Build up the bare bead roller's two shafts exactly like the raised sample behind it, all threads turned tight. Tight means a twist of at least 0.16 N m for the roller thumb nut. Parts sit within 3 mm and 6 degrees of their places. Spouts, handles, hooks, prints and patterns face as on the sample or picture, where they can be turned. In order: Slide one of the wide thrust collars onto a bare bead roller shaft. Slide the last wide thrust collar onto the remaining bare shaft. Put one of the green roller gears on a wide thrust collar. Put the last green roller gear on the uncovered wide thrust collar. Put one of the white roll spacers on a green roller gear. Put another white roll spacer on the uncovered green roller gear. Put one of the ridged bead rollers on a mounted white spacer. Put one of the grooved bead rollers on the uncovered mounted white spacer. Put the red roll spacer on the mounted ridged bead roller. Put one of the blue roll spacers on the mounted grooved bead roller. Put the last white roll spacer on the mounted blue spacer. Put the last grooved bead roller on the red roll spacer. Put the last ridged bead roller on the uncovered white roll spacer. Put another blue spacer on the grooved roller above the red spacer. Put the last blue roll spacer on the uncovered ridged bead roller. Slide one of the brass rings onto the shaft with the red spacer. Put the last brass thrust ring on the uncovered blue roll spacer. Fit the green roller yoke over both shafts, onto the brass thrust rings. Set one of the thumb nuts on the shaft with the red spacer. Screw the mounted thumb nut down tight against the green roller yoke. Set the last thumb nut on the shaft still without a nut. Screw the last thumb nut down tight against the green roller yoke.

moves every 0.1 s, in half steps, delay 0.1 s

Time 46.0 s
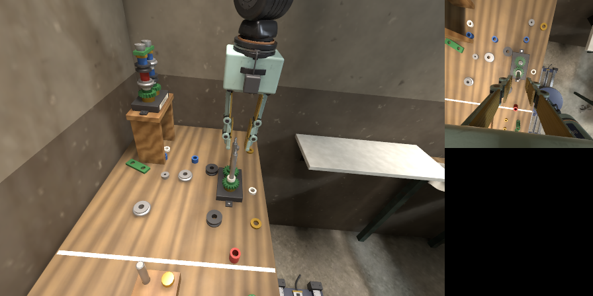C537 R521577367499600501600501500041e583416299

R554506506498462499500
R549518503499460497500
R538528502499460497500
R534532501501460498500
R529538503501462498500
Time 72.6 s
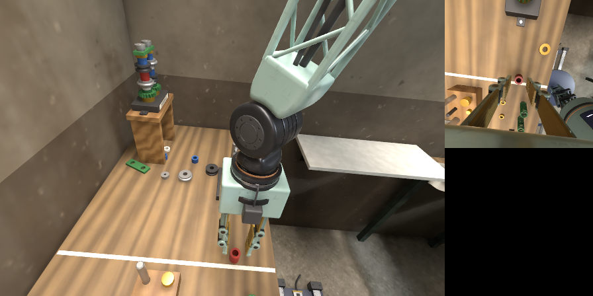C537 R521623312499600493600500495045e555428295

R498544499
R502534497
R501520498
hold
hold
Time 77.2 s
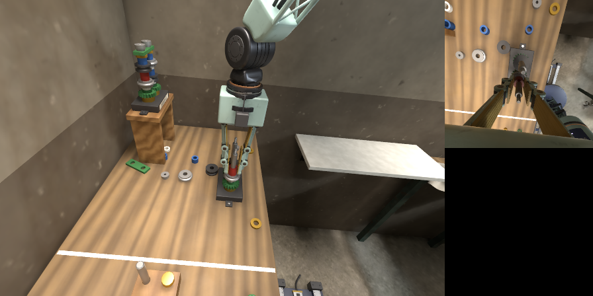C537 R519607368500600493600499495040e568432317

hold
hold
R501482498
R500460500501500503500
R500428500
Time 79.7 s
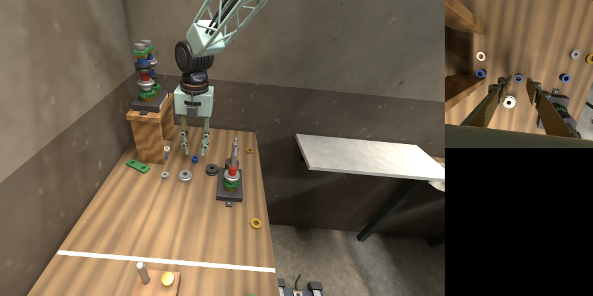C537 R485622405500600499600500496046e546463338

R500502500
hold
hold
R500520500
R497542501
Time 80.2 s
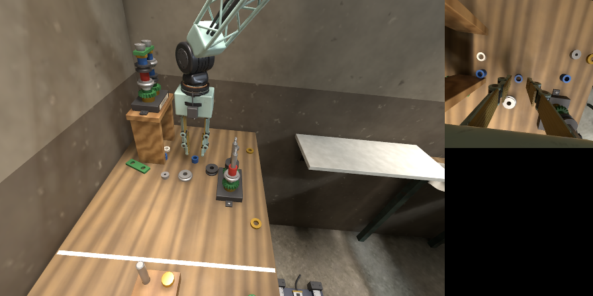C537 R485623405500600500600500496046e546463338

R497552501
R498542499
R500522500
hold
hold
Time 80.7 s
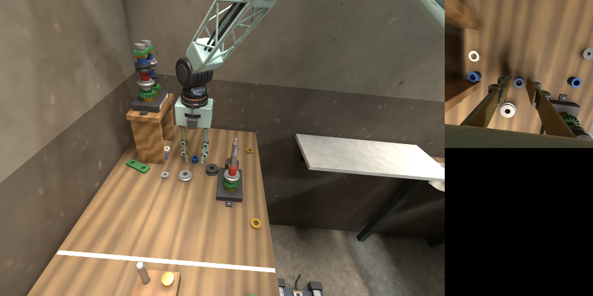C537 R484632405500600500600500496046e544468340

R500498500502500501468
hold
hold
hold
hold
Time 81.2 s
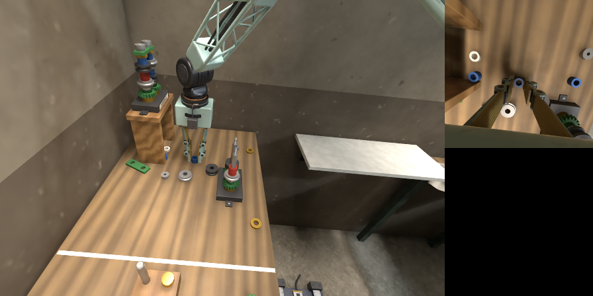C537 R484632405500600501600500496026e544468340

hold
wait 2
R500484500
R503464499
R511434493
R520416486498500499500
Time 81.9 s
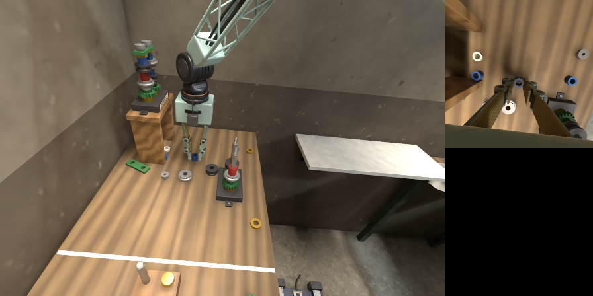C537 R485625404499600501600501496027e546463338

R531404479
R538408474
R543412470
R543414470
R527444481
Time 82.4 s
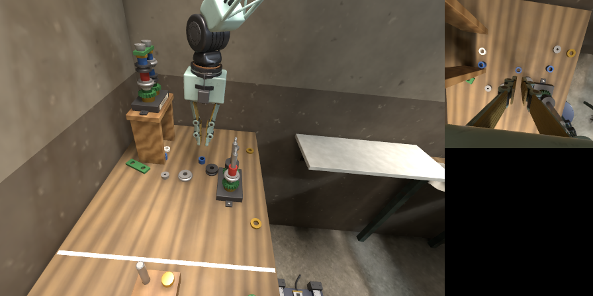C537 R495601397499600501600502496014e559444327

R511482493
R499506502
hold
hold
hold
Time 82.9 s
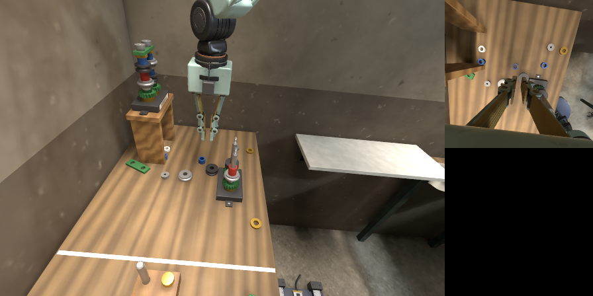C537 R496598397500600500600500496014e560443326

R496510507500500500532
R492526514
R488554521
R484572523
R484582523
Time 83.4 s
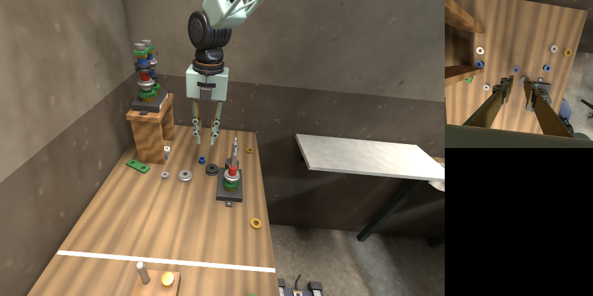C537 R494608400500600500600500496046e555450331

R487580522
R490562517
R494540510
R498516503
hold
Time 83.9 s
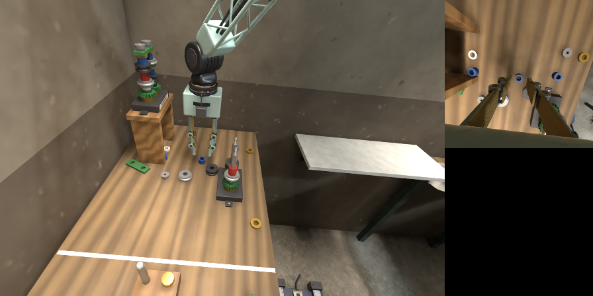C537 R492622404500600500600500496046e550460338

hold
hold
R500522500
R500542500
R500552500
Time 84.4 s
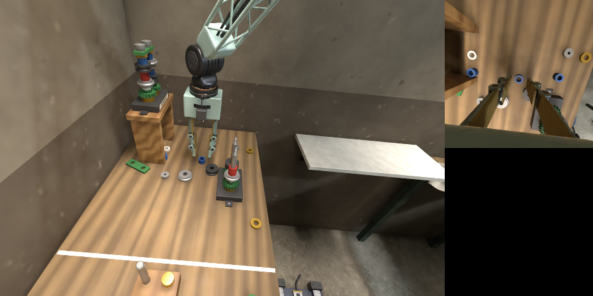C537 R492627404500600500600500496046e549462339

R500542500
R500524500
hold
hold
R500500500500500500468
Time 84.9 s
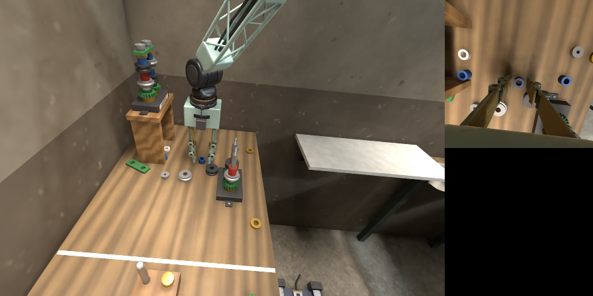C537 R492632404500600500600500496046e548465341

hold
hold
hold
hold
hold
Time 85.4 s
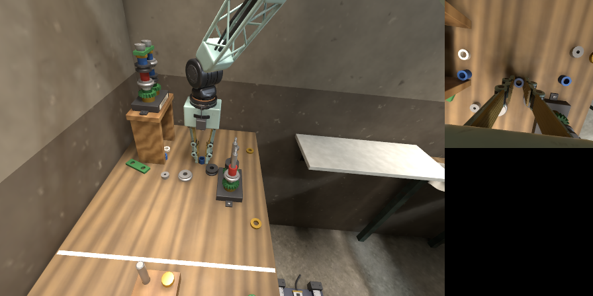C537 R492632404500600500600500496025e548465341

hold
hold
R500480500
R503456499
R510424492
R519404483
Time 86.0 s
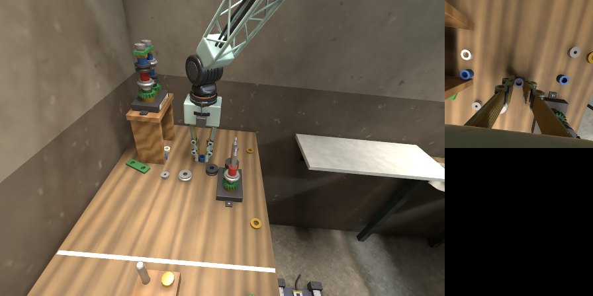C537 R492626404500600500600500496025e550459338

R531394474
R539396469
R541400466
R541400466
R543402462
